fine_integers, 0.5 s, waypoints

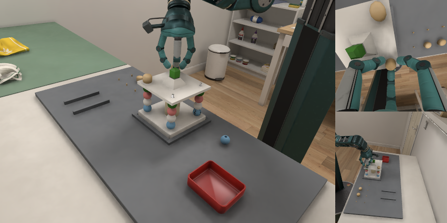R 400 182 157, 0 -1 -100, 2 -100 1, 30, tips 0 -24 152, 20 12 152, -20 12 152. Base. Camera 425 835 429, -1 -83 -56, -100 -2 5
40003,18246,15681,31350,310,-42,3014,0,-2379,15175,1994,1151,15204,-2017,1165,15215,0,0,0

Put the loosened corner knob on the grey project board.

39943,18338,15752,28572,-13110,76,2074,0,-1911,15277,1488,890,15221,-1747,995,15239,14,-1,1
